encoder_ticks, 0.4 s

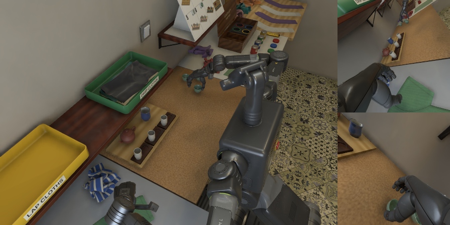R joints 82 93 -78 119 73 -47 23, 449 -405 65, 4 0 -100, 99 16 4, 65, tips 15 7 124, 21 87 125, 4 87 125, -13 87 121, -27 89 109. L joints 70 108 -63 117 132 -56 -57, 348 392 125, 6 -8 -99, -56 82 -10, 46, tips 15 -16 124, 21 -77 125, 4 -78 125, -13 -78 122, -28 -80 109. Torso joints 175. Base. Camera 13 690 1047, 35 -60 -72, -87 -49 0
2979,3110,1159,3403,2880,1516,2312,65,15,7,124,21,87,125,4,87,125,-13,87,121,-27,89,109,2847,3278,1330,3382,3552,1406,1395,46,15,-16,124,21,-77,125,4,-78,125,-13,-78,122,-28,-80,109,175,0,0,2048

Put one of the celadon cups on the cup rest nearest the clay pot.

2963,3133,1153,3354,2943,1551,2219,66,15,7,124,21,87,125,4,87,125,-13,88,121,-27,90,109,2847,3278,1330,3382,3552,1406,1395,46,15,-17,124,21,-77,125,4,-77,125,-13,-78,122,-28,-80,109,175,0,0,2048
